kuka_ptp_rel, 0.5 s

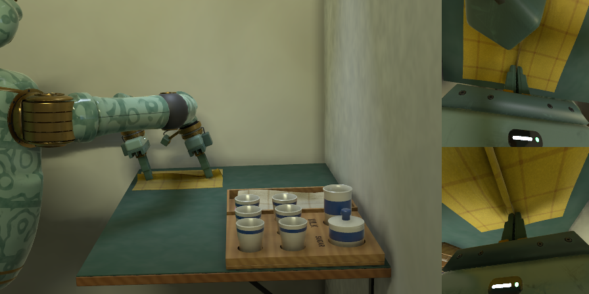R joints 101 18 -94 55 -142 104 65, 701 -221 16, 17 -29 -94, 85 52 -1, 2. L joints 87 -1 -71 65 96 -100 33, 607 -74 15, 14 -23 -96, -85 -52 0, 2. Torso joints 193. Base. Camera -750 -1227 467, 82 54 -21, 54 -84 -4

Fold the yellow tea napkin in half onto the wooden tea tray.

R: PTP_REL {A1 1.55, A2 0.63, A3 -0.29, A4 1.52, A5 0.22, A6 1.55, A7 -0.28}
R: GRIP(1.6)
L: PTP_REL {A1 1.18, A2 0.31, A3 0.30, A4 1.13, A5 1.52, A6 -1.55, A7 1.48}
L: GRIP(0.9)
